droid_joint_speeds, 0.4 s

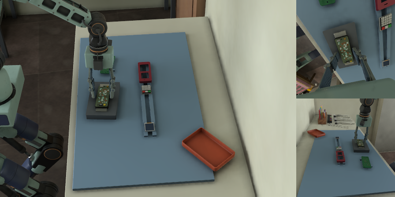R joints 16 13 17 114 -14 55 -77, 441 -41 67, -1 -14 -99, 100 -6 0, 54. Torso joints 258. Camera 611 -1369 1319, 0 72 -70, 100 -2 -2

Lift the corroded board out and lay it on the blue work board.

[0.00, 0.00, 0.00, 0.00, 0.00, 0.00, 0.00, 0.70, 0.000]
